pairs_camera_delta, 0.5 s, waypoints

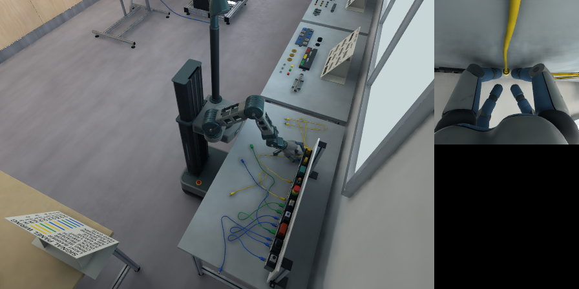R 532 62 1628, 81 35 47, 42 -91 -4, 32, tips 0 -26 158, 26 0 157, 0 26 157, -26 0 157. Base. Camera 1385, -1 -59 -81

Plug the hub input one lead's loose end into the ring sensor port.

position x=-2 y=+5 z=+6 rotation rx=+0.0 ry=+0.1 rz=+0.0 grip=-14 thumb thumb_x=+0 thumb_y=+7 thumb_z=+0 index index_x=-5 index_y=+0 index_z=+0 middle middle_x=+0 middle_y=-7 middle_z=+1 ring ring_x=+8 ring_y=+0 ring_z=+0 | base forward=+0 left=+0 turn_left=+0.0
